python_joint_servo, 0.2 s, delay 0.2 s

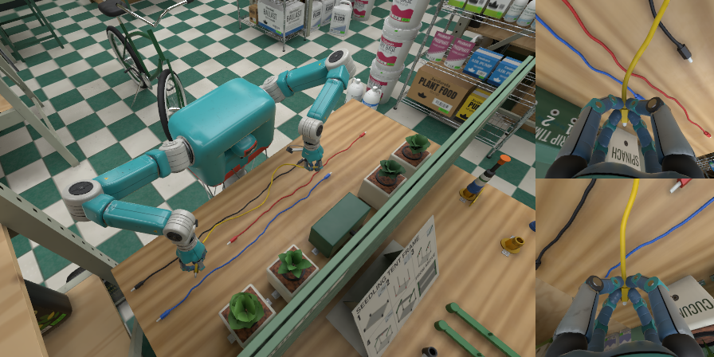R joints 119 105 -109 121 99 -83 35, 381 -452 938, 10 -11 -99, 99 0 10, 11, tips 0 -10 122, 10 0 122, 0 14 123, -14 0 123. L joints 123 51 -99 115 109 -74 74, 409 128 938, 13 9 -99, -98 14 -11, 11, tips 0 10 122, 10 0 122, 0 -14 123, -14 0 123. Torso joints 325. Base. Camera 770 -479 1791, -43 41 -80, 72 69 -3
right.servo_j([2.081, 1.830, -1.903, 2.109, 1.730, -1.457, 0.617])
right.gripper.move(0.011)
right.move_thumb(0.000, -0.010, 0.122)
right.move_index(0.010, 0.000, 0.122)
right.move_middle(0.000, 0.014, 0.123)
right.move_ring(-0.014, 0.000, 0.123)
left.servo_j([2.147, 0.894, -1.723, 2.003, 1.908, -1.298, 1.290])
left.gripper.move(0.011)
left.move_thumb(0.000, 0.010, 0.122)
left.move_index(0.010, 0.000, 0.122)
left.move_middle(0.000, -0.014, 0.123)
left.move_ring(-0.014, 0.000, 0.123)
torso.move(0.325)
base.move(0.000, 0.000, 0.000)

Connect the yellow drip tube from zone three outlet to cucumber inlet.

right.servo_j([2.081, 1.719, -1.987, 2.037, 1.739, -1.308, 0.266])
right.gripper.move(0.000)
right.move_thumb(0.000, 0.007, 0.111)
right.move_index(-0.014, 0.000, 0.105)
right.move_middle(0.000, -0.012, 0.106)
right.move_ring(0.012, 0.000, 0.106)
left.servo_j([2.094, 0.680, -1.654, 1.793, 1.862, -1.287, 0.944])
left.gripper.move(0.000)
left.move_thumb(0.000, -0.012, 0.105)
left.move_index(-0.023, 0.000, 0.094)
left.move_middle(0.000, 0.020, 0.096)
left.move_ring(0.020, 0.000, 0.095)
torso.move(0.323)
